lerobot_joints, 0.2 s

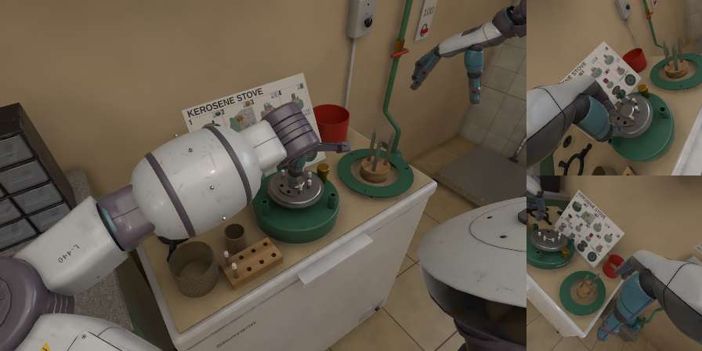R joints 37 104 31 111 110 -76 9, 594 -440 322, -1 0 -100, 94 34 -1, 119, tips 21 -14 152, 30 130 154, 6 130 155. L joints 148 43 -87 126 76 -74 63, 633 -4 208, 8 -4 -100, -89 44 -9, 7, tips 22 -38 153, 24 -78 155, 9 -54 92. Torso joints 273. Camera 143 308 720, 68 -33 -66, -48 -88 -5
{"right_j1.pos": 37.0, "right_j2.pos": 104.0, "right_j3.pos": 30.5, "right_j4.pos": 111.0, "right_j5.pos": 110.0, "right_j6.pos": -76.3, "right_j7.pos": 9.4, "right_grip.pos": 100, "right_thumb_x.pos": 21.3, "right_thumb_y.pos": -13.6, "right_thumb_z.pos": 151.9, "right_index_x.pos": 29.9, "right_index_y.pos": 129.6, "right_index_z.pos": 153.6, "right_middle_x.pos": 5.7, "right_middle_y.pos": 130.3, "right_middle_z.pos": 154.5, "left_j1.pos": 147.5, "left_j2.pos": 42.8, "left_j3.pos": -86.6, "left_j4.pos": 126.4, "left_j5.pos": 75.9, "left_j6.pos": -73.7, "left_j7.pos": 62.9, "left_grip.pos": 6, "left_thumb_x.pos": 21.9, "left_thumb_y.pos": -38.3, "left_thumb_z.pos": 153.3, "left_index_x.pos": 23.6, "left_index_y.pos": -77.9, "left_index_z.pos": 154.9, "left_middle_x.pos": 9.0, "left_middle_y.pos": -54.0, "left_middle_z.pos": 92.4, "t1.pos": 272.9}

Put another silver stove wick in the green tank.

{"right_j1.pos": 37.0, "right_j2.pos": 104.0, "right_j3.pos": 30.5, "right_j4.pos": 111.0, "right_j5.pos": 110.0, "right_j6.pos": -76.3, "right_j7.pos": 9.3, "right_grip.pos": 100, "right_thumb_x.pos": 21.2, "right_thumb_y.pos": -13.5, "right_thumb_z.pos": 151.9, "right_index_x.pos": 30.0, "right_index_y.pos": 129.5, "right_index_z.pos": 153.6, "right_middle_x.pos": 5.7, "right_middle_y.pos": 130.2, "right_middle_z.pos": 154.5, "left_j1.pos": 146.9, "left_j2.pos": 49.8, "left_j3.pos": -86.0, "left_j4.pos": 129.4, "left_j5.pos": 78.0, "left_j6.pos": -72.8, "left_j7.pos": 57.9, "left_grip.pos": 6, "left_thumb_x.pos": 22.1, "left_thumb_y.pos": -37.9, "left_thumb_z.pos": 153.3, "left_index_x.pos": 23.6, "left_index_y.pos": -77.7, "left_index_z.pos": 154.9, "left_middle_x.pos": 9.0, "left_middle_y.pos": -53.4, "left_middle_z.pos": 92.5, "t1.pos": 272.7}
